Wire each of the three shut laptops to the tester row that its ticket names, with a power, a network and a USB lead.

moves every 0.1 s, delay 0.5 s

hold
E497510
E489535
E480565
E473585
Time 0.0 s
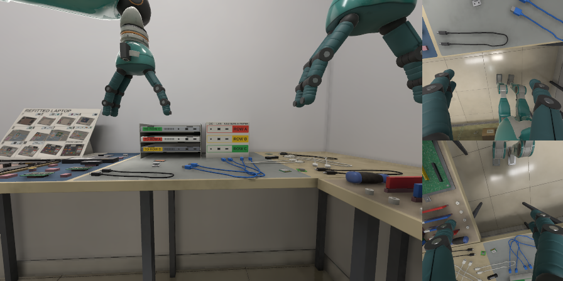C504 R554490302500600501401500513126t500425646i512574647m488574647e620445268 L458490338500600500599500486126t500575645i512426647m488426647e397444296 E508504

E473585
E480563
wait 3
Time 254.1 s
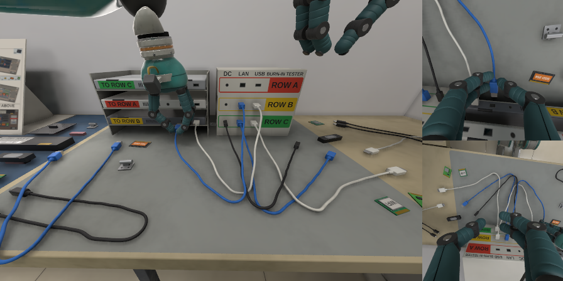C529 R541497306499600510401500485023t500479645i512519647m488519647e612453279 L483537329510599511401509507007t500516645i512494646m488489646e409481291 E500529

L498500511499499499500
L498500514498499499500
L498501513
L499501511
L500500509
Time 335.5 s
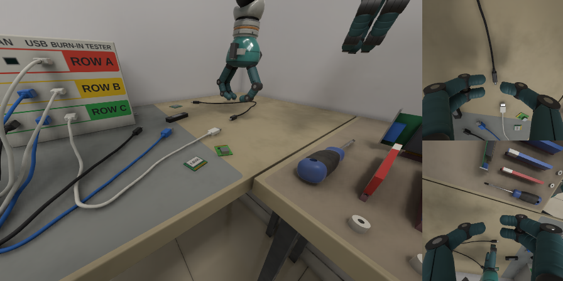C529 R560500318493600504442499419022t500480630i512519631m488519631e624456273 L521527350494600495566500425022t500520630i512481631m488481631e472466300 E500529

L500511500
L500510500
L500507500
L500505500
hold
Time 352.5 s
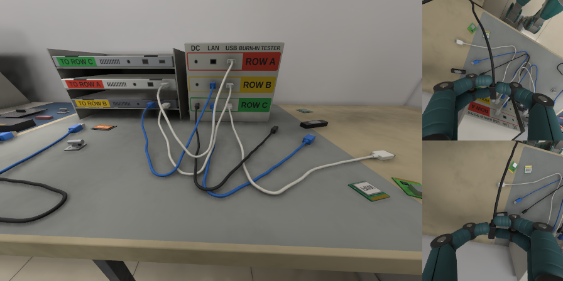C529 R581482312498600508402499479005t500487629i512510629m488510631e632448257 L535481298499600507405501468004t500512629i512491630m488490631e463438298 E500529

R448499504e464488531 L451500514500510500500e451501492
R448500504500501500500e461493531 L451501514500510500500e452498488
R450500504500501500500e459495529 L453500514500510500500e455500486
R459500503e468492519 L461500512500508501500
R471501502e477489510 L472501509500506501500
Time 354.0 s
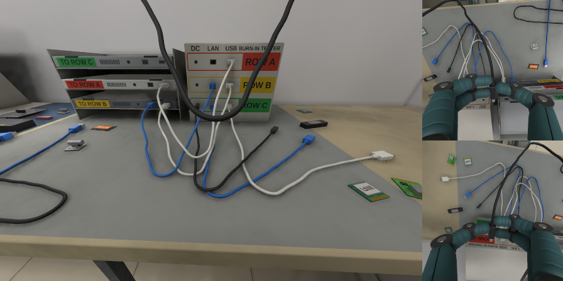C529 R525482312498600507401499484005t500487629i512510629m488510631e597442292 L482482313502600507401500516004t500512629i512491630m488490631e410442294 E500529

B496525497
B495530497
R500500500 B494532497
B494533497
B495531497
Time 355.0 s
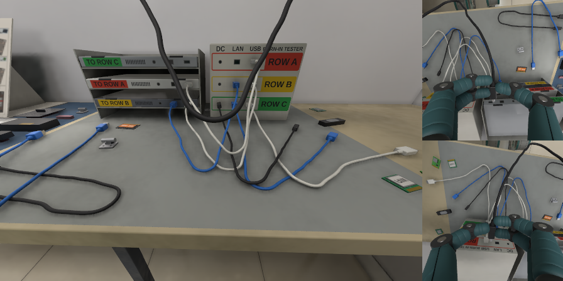C529 R525482312498600507401499485005t500487629i512510629m488510631e596442292 L483482313501600507401500516004t500512629i512491630m488490631e409442294 E500529

hold
hold
hold
hold
hold
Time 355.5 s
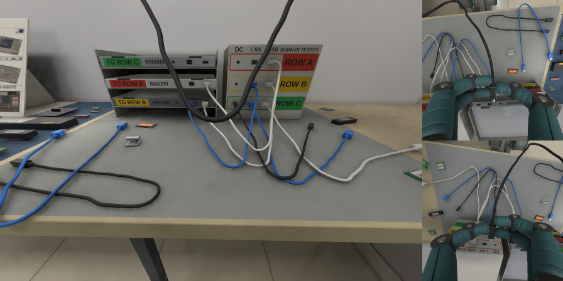C529 R525482312498600507401499485005t500487629i512510629m488510631e598442292 L483482313502600507401501516004t500512629i512491630m488490631e411442294 E500529

hold
hold
hold
hold
hold
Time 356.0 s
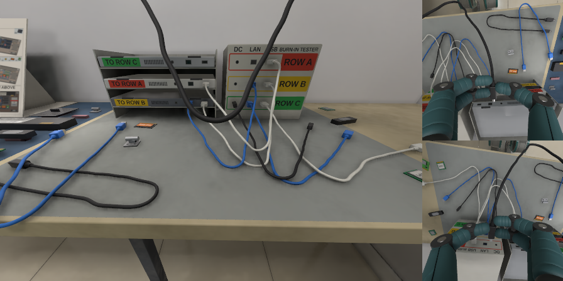C529 R525482312498600507401499485005t500487629i512510629m488510631e597442292 L483482313501600507401500516004t500512629i512491630m488490631e410442294 E500529

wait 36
R495514509501501492500 L497514508500499494500
R489529517502501485500e467499515 L494529516500498488500
R484535521503501481500e458491514 L491536520500498485500
R486533521503501482500e454488511 L493535520501498485500
R490532518503502484500e460498510 L495537517501498487500
R493531516502501488500e468510510 L496540514501499490500
R496527513501500493500e480513508 L497545512501500494500
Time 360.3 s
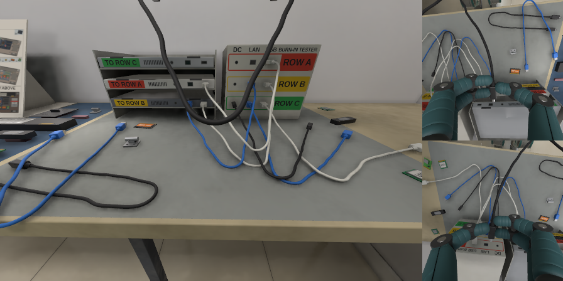C529 R524486315506600508401507486005t500487629i512510629m488510631e594443294 L482486315507599507401506515004t500512629i512491630m488490631e408444294 E500529

R498524510501500497500e491512505 L499548510
R500522509e496511504 L500545509e500516501
R500520510 L500538509e503517502
R500517512 L500527512
R500518512 L500522512
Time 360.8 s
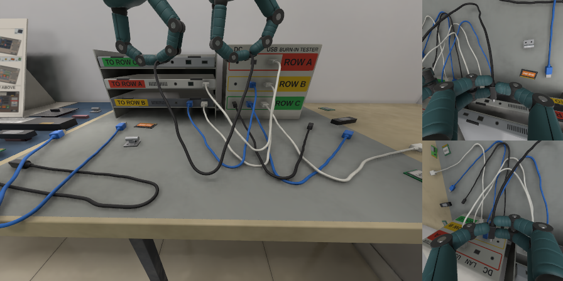C529 R519503325534594511407535488005t500487629i512510629m488510631e573442300 L480506324529595508405528512004t500512629i512491630m488490631e396459289 E500529

R500511510 L500512511
R501508507 L500508507
hold
L500501501
R499500500
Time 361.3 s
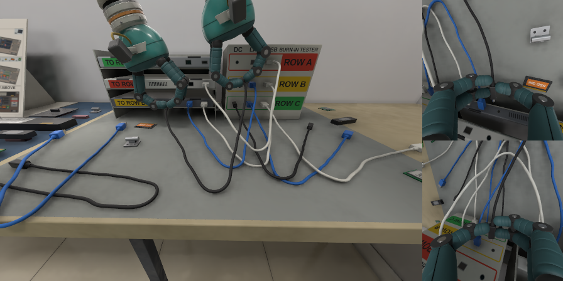C529 R519514331535593512407536489005t500487629i512510629m488510631e569448302 L480526330530595508405529512004t500512629i512491630m488490631e396470290 E500529

hold
hold
hold
hold
hold
hold
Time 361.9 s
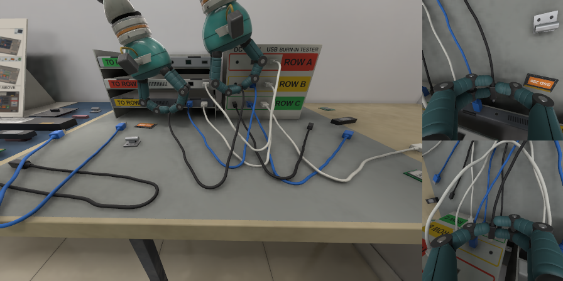C529 R519517333535593512407536489005t500487629i512510629m488510631e569451303 L480529333530595508405529512004t500512629i512491630m488490631e397472291 E500529

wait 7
R500500505t500511494i500492497m500490495 L499500506t500489493i500508496m500510494
R499500510500501500500t500515490i500489494m500486492 L498500511500499500500t500485490i500511494m500514492
R499501512 L498500514t500484490
R499500512t500516490i500489494m500485492 L499500513500499500500t500484489i500511493
R500500510 L499500511i500512494
R500500508i500489494m500485491 L500500509t500484489
R500500505
hold
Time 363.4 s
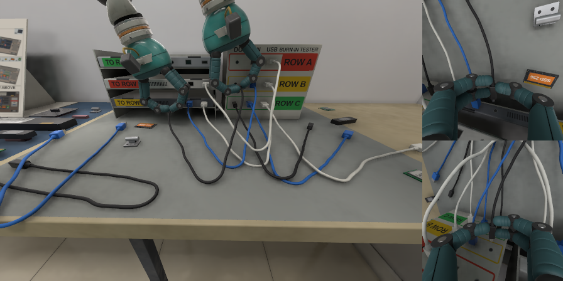C529 R518517336535593512407536490005t500488629i512509629m488510631e568451303 L479529336530595509405529511004t500512629i512492629m488490631e398472291 E500529

L499500500
hold
hold
L500500500499498499500
L499500500499497499500
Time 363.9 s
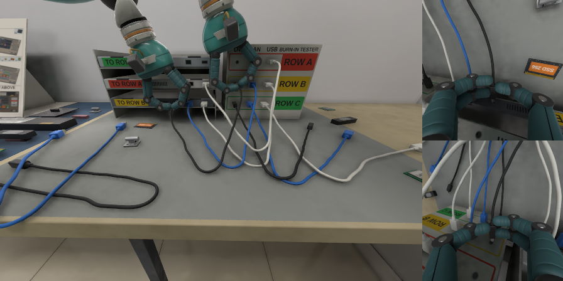C529 R518517340535593511407536490004t500488630i512508629m488510631e566452303 L479529340530595509405529511004t500512630i512492630m488490631e400473292 E500529

L499500501
L500500503500499500500
L500500504
L500500504
L500499505
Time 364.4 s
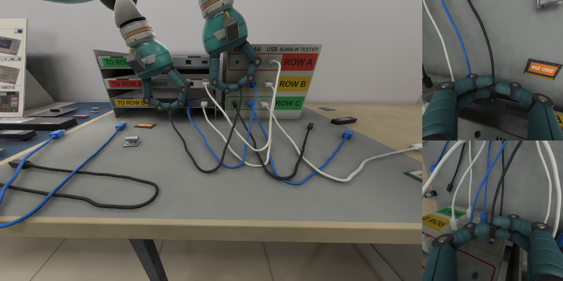C529 R518517340535593512407536490004t500488630i512508629m488510631e566452303 L479529340531595509405530509004t500512630i512492630m488490631e400473292 E500529

L499499505
hold
hold
L500500503t500481487i500514492m500517490
Lt500480485i500515491m500519489
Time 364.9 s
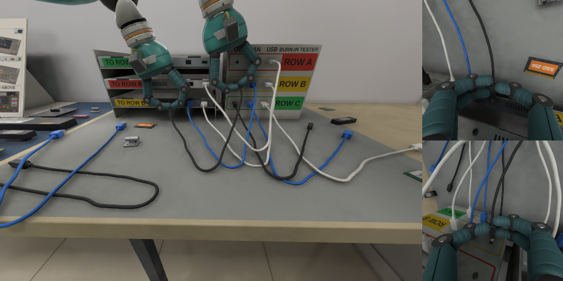C529 R518517340535593512407536490004t500488630i512508629m488510631e566452304 L479529342531595509405530507004t500512630i512492630m488490631e400473293 E500529

L499500504i500515490m500519488
L499499506t500479484
L499499507i500515490
L499499507
hold
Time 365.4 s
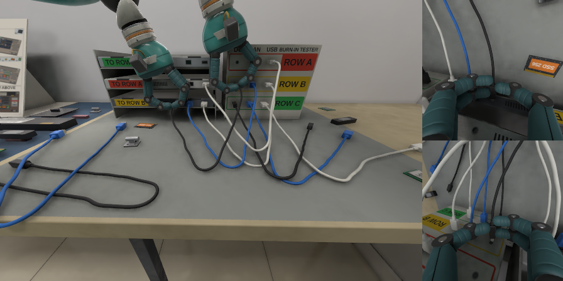C529 R518517340535593512407536490004t500488630i512508629m488510631e566452304 L479529342531595509405530507003t500512630i512493630m488490631e401473293 E500529

hold
hold
L500500506
L500500507
L500500508
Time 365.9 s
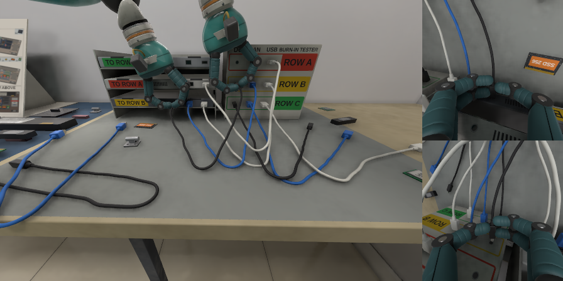C529 R518517340535593512407536490004t500488630i512508629m488510631e566452304 L479529343531595508405530508003t500512630i512493630m488490631e401473293 E500529

L500501509
L500500509
hold
L499499509
hold
L498498509
hold
L498500509
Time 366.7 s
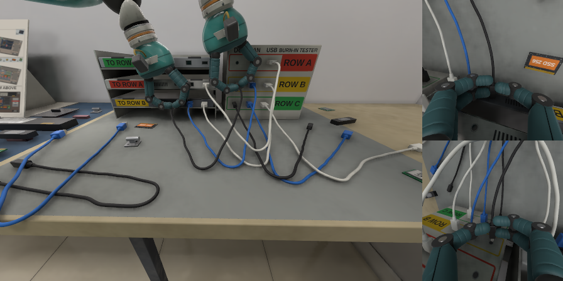C529 R518517340535593512407536490004t500488630i512508629m488510631e566452304 L479529344531595508405530508003t500512630i512493630m488490631e402473294 E500529

L499501509
hold
hold
hold
R500502503501504500500 L500501505t500481486i500513492m500517489
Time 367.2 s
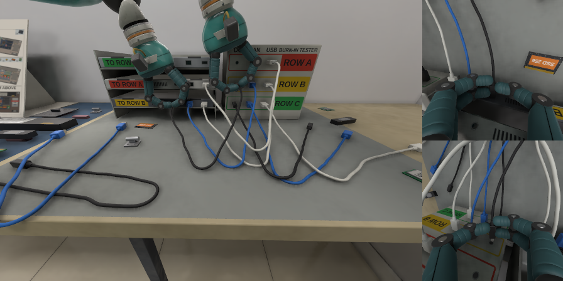C529 R518517340535593512407536490004t500488630i512508629m488510631e566452304 L479529344531595508405530508003t500512630i512493629m488490631e401473294 E500529

R499502504502506501500 L500501502t500491492i500505496m500508494
R499501504501504501500 L501502501t500502498i500494500m500497498
R500500504 Lt500507500i500490501m500493499
R500500504 Lt500507501i500490502m500492500
R500500505 Lt500507501
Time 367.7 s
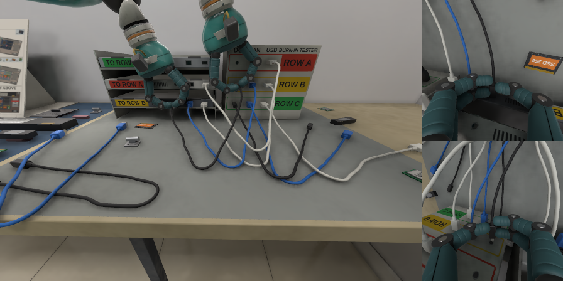C529 R518517340535593512407536490004t500488630i512508629m488510631e566452304 L479529344531595508405530507003t500512630i512493629m488490631e402473294 E500529

R500499506 Lt500502501i500497501m500498501
R500499506
Lt500499500i500501500m500501500
hold
hold
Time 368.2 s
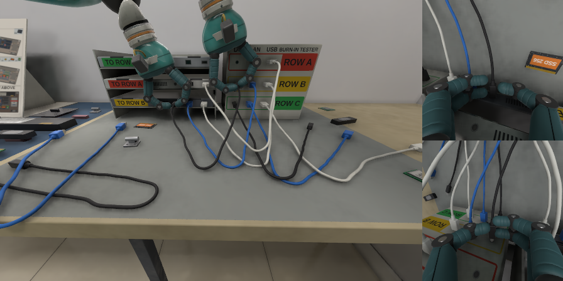C529 R518517342535593511407535496004t500488630i512508629m488510631e565453304 L479529344531595509405530507017t500518629i512484630m488483630e401473293 E500529

hold
hold
hold
L500501501
hold
hold
R500500504t500519486i500487492m500482489
R500500505t500520485i500485491m500481488
R500500506t500521484
R500499507
R500499509
R500499510
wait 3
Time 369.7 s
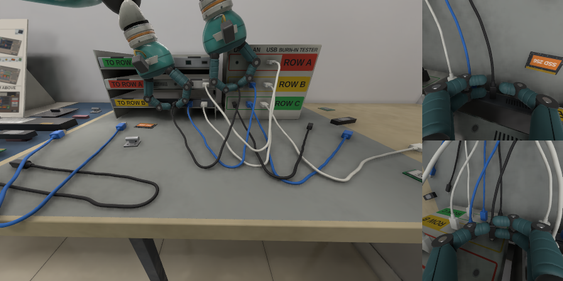C529 R518517343535593511407535495004t500488630i512508630m488510631e565453304 L479529344531595509405530507019t500519630i512483631m488483631e401474294 E500529

hold
R500500508
R500500509
R500500511
R500500511
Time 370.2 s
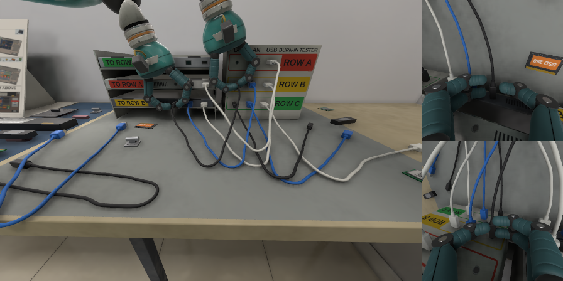C529 R518517344535593511407535495004t500488630i512508629m488510631e564453304 L479529344531595509405530507019t500519630i512483631m488483631e401474294 E500529

R500500511
hold
hold
R500501511
hold
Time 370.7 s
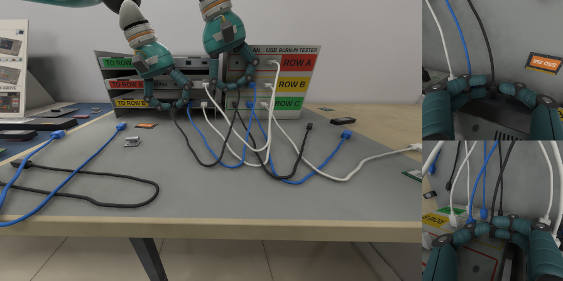C529 R518517344535593510407535495004t500488630i512508629m488510631e564453304 L479529344531595509405530507019t500519630i512483631m488483631e401474294 E500529

R500501512
R500500512501500500500
hold
R500499512
R500499511
R501498511
R501499511
R501500511
R501501511
hold
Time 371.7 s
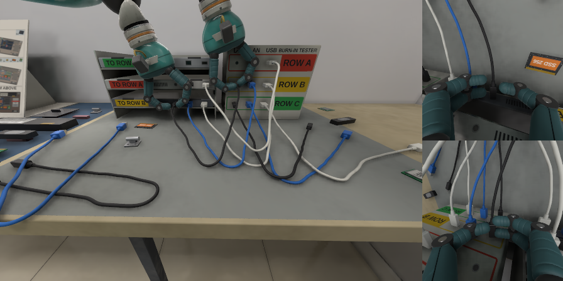C529 R518517345535593510407536495004t500488630i512508629m488509632e563453304 L479529344531595509405530507019t500519630i512483631m488483631e401474294 E500529

hold
R501502507t500519485i500487492m500483488
R501503503t500510492i500495497m500492494
Rt500498498i500506501m500504498
Rt500494500i500509502m500508499
Rt500494501i500511503m500509500
R499500502t500494501i500510503 L499499500
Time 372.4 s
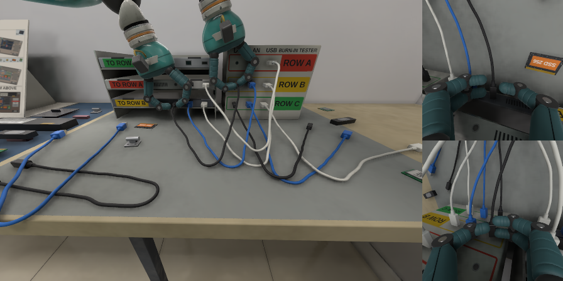C529 R518517345535593511407535496004t500488630i512508629m488509632e563453304 L479529344531595509405530507019t500519630i512483631m488483631e401474294 E500529

R497495499t500498500i500503501e497494499 L498494499
R496489497 L497488498
R496485495t500501500m500501500 L496482496
R497482493m500499500 L497478493e494486497
R500473488 L500466489e496480498
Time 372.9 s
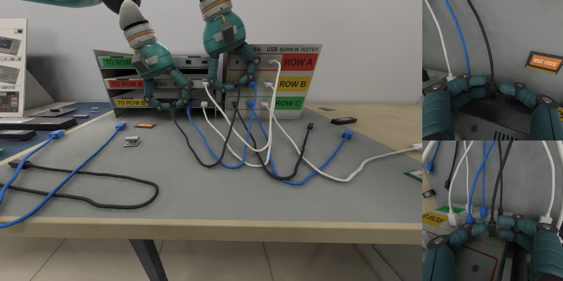C529 R518517345535593511407535496017t500482630i512516630m488516630e564453304 L479529344531595509405530507019t500519630i512483631m488483631e401474293 E500529

R503465481 L502456484e496477497
R508461474500500503500 L503450480500500501500e496475496
R514465469499499506500e532469486 L501452476499500503500e498473496
R521471463499497511500e548471481 L496457468499502507500
R525477459498496515500e559481477 L490464460500503511500
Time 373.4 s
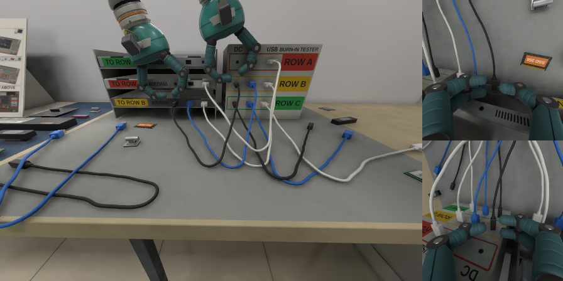C529 R517510342535593511407535496020t500482630i512518631m488518631e563449303 L478520341531595509405530508019t500519630i512483631m488483631e399469292 E500529

R527480457497495517500e565494474 L486469455500504514500
R527481459497496516500e560499471 L485472456500504515500
R522486468497497513500e548501473 L487478463500503513500
R515491477498497510500 L490484473500502510500
R507495488 L495491486500502505500
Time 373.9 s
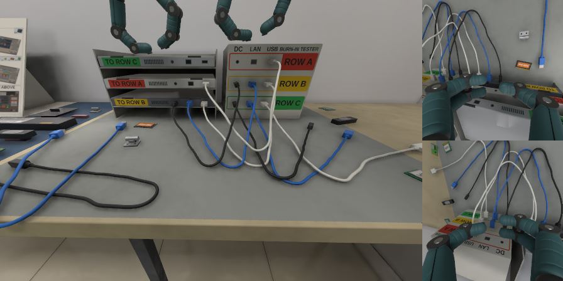C529 R523492326523597512403524492019t500482630i512518631m488517631e578436297 L476496327524597509403523509019t500519630i512483631m488483631e397456290 E500529

L498498496500501502500
hold
hold
L501500500
hold
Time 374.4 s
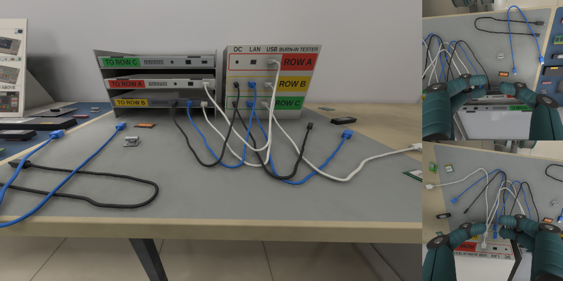C529 R534484309499599510401500485019t500482630i512518631m488517631e605434283 L469484309503599510401501514019t500519630i512483631m488483631e396444286 E500529

L501499499
L501499499
hold
hold
R500499500 L501499500
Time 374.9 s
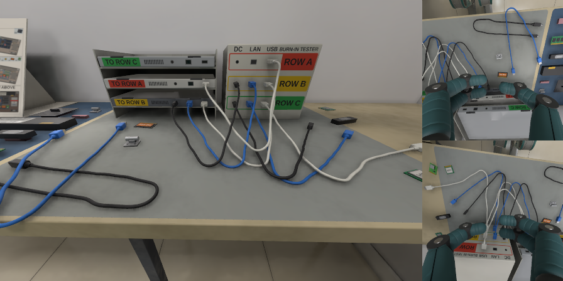C529 R534484309499600510401500485019t500482630i512518631m488517631e607434283 L469484308502599510401500515019t500519630i512483631m488483631e397443286 E500529

R500492500e500510506 L501493499e503507505
R500483499501500500500e498516511 L500483499501500500500e505509507
R500478500e496514510 L500478500e506504504
R500479500e495508506 L500480500e506498501
R500488500e494511505 L500488500499500500500e506502501
R500500501499500500500e494518506 L500500501e505510503
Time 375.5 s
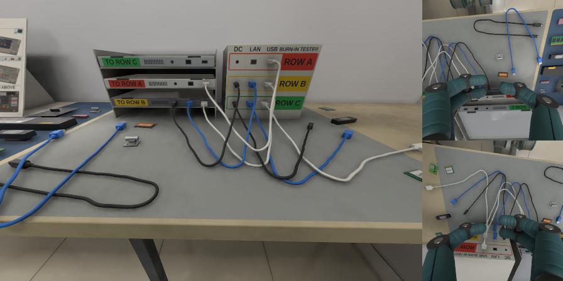C529 R534484308499600510401500485019t500482630i512518631m488517631e607434283 L469484308502599510401500515019t500519630i512483631m488483631e397443286 E500529

Re496516506 Le505512504
R500501501499500500500
R500498500 L500498500500500500500
hold
Li500499500
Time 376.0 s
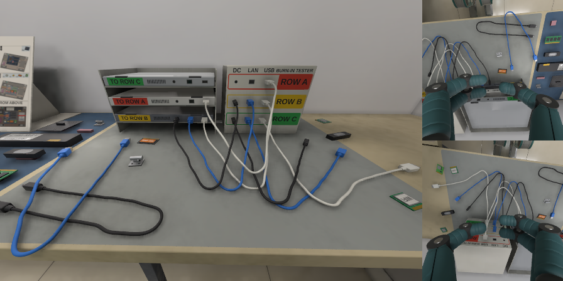C529 R534487307498599510401500485019t500482630i512518631m488517631e604454286 L469486306502599510401501515019t500519630i512483631m488483631e401458287 E500529

Lt500506506i500493506m500493506
Lt500523516i500476516m500476516
Lt500540517i500456517m500456517
Lt500545510i500451509m500451509
Lt500535501i500465501
Lt500521498i500482498m500482498
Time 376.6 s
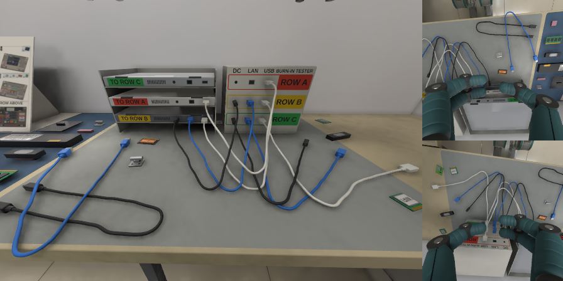C529 R534487307498600509401500485019t500482630i512518631m488517631e603456287 L469486307502599510401501515019t500519630i512483631m488483631e401459288 E500529

hold
hold
hold
Rt500494506i500506506m500506506
Rt500476516i500523515m500524516
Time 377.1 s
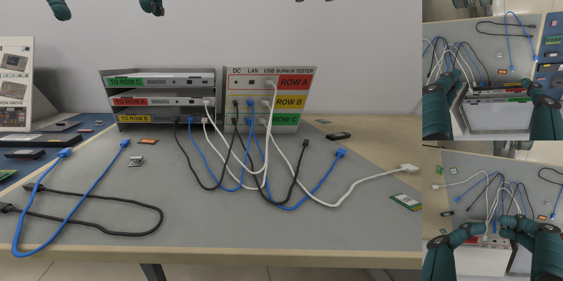C529 R534487307498600509401500485019t500482630i512518631m488517631e603456287 L469486307502599510401501515122t500569647i512430647m488430647e401459288 E500529

Rt500458517i500543516m500544517
Rt500455510i500549509m500549509
Rt500465501
Rt500480498i500518498m500518498
hold
hold
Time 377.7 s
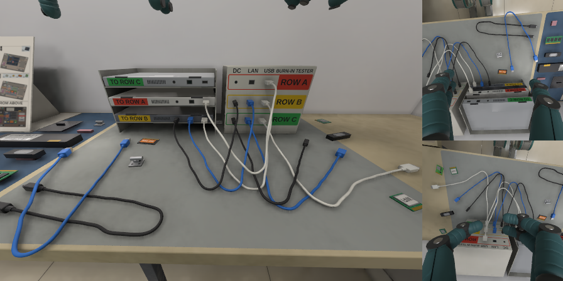C529 R534487307498600509401500485044t500469641i512530642m488530642e603456287 L469486307502599510401501515126t500575646i512426647m488426647e401459288 E500529

Rt500504500i500496500m500496500 L481513502500496500500t500496500i500504500m500504500e478494484
Rt500512500i500488500m500488500 L463525504500492500500t500488500i500512500m500512500e459490469
L453530505499491499500e456496463
Rt500510499i500489499m500490499 L454531505499491498500t500490499i500510499m500510499
Rt500507499i500489499m500490499 L456529506500491499500t500493499i500510499m500510499
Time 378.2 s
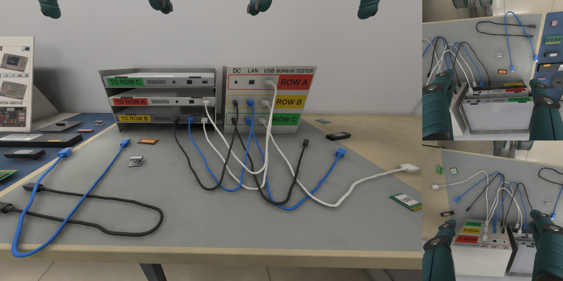C529 R534487307498600509401500485126t500425646i512573647m488574647e603456287 L469486307502599510401501515126t500575646i512426647m488426647e401459288 E500529

Rt500506500i500489500m500489500 L456531506500491500500t500494500i500511500m500511500
Rt500505500i500488500m500488500 L456530505500491499500t500494500i500512500m500511500
Rt500506500i500487500m500488500 L456530505500491499500t500494500i500512500m500512500
Rt500507500i500488500m500488500 L457532506501491500500t500493500i500512500m500511500
Rt500508500i500488500m500488500 L461534506501492500500t500492500i500512500m500512500
